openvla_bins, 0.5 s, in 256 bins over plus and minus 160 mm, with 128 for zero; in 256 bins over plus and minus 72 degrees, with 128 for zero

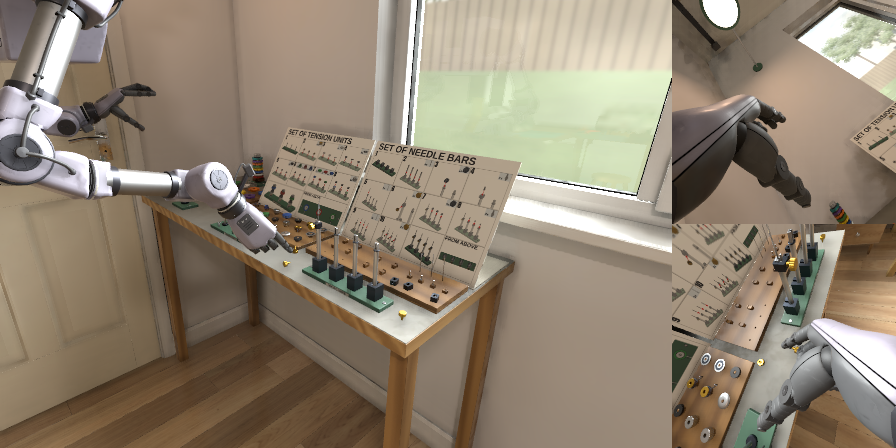R -160 33 952, 10 32 94, 69 66 -30, 70, tips 15 -12 123, 26 102 126, 5 44 74, -11 40 66, -27 38 59. L -607 -363 1228, 73 15 67, -39 89 22, 96, tips 15 12 123, 26 -105 124, 5 -106 125, -16 -106 122, -40 -102 103. Base. Camera 434, 1 -94 -35

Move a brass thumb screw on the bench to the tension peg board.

138 139 103 101 156 130 185 128 128 128 128 128 128 128 128 128 128 128 128 128 128 128 128 128 128 128 128 128 255 128 128 128 128 128 128 128 128 128 128 128 128 128 128 128 128 128 128
